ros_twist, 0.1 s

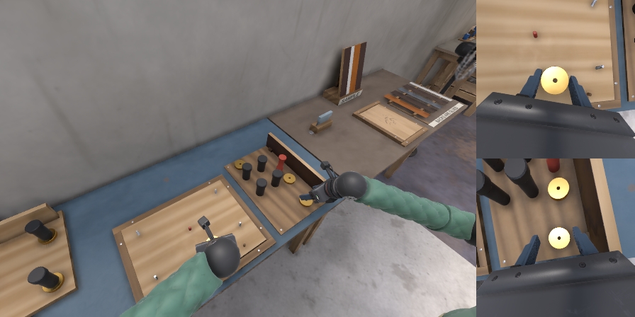R 588 -228 67, 53 1 -85, 3 -100 0, 65. L 614 188 77, 51 -13 -85, -24 -97 0, 53. Base. Camera 344 297 795, 55 -39 -74, -55 -84 3

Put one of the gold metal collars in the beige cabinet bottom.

right_twist: {linear: {x: 0.000, y: 0.000, z: 0.000}, angular: {x: 0.00, y: 0.00, z: 0.00}}
right_gripper: {position: 0.065}
left_twist: {linear: {x: -0.025, y: 0.219, z: 0.031}, angular: {x: -0.01, y: 0.00, z: 0.27}}
left_gripper: {position: 0.043}
cmd_vel: {linear: {x: 0.000, y: 0.000}, angular: {z: 0.00}}
